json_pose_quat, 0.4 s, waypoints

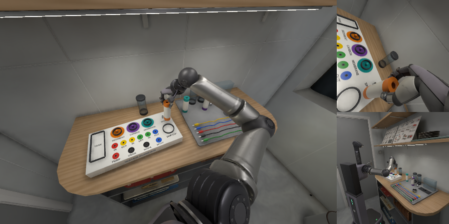R 432 -343 1041, 0 0 -100, 100 3 0, 30, tips 13 17 105, 20 59 105, 5 60 105, -8 35 48. Base. Head -43 45. Camera 110 -58 1411, 52 -48 -70, -68 -74 0
{"arm": {"position": [0.432, -0.343, 1.041], "rotation": [0.001, 0.696, 0.718, 0.001], "gripper": 0.030, "thumb": [0.013, 0.017, 0.105], "index": [0.020, 0.059, 0.105], "middle": [0.005, 0.060, 0.105], "ring": [-0.008, 0.035, 0.048]}, "base": [0.000, 0.000, 0.000], "head": [-0.742, 0.780]}

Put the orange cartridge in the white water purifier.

{"arm": {"position": [0.485, -0.221, 1.051], "rotation": [-0.002, 0.658, 0.753, 0.004], "gripper": 0.015, "thumb": [0.015, 0.039, 0.098], "index": [0.019, 0.048, 0.102], "middle": [0.005, 0.049, 0.101], "ring": [-0.008, 0.036, 0.047]}}
